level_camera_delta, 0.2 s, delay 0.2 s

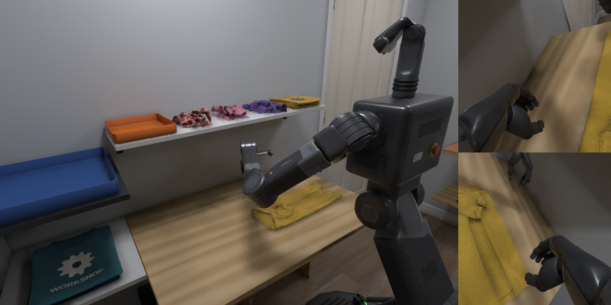R 437 582 1247, 0 100 -1, -91 1 40, 30, tips 15 24 125, 21 69 126, 4 69 125, -13 70 122, -28 72 109. L 90 581 1166, 0 100 -1, -6 -1 -100, 30, tips 15 -24 125, 21 -69 126, 4 -69 126, -13 -69 122, -27 -72 110. Base. Camera 1493, -2 35 94, 100 5 0

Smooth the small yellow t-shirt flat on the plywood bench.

R499498495501500500501t500500500i500500500m500500500r500500500l500499500 L499499496501500500501t500500500l500501500 B497501500
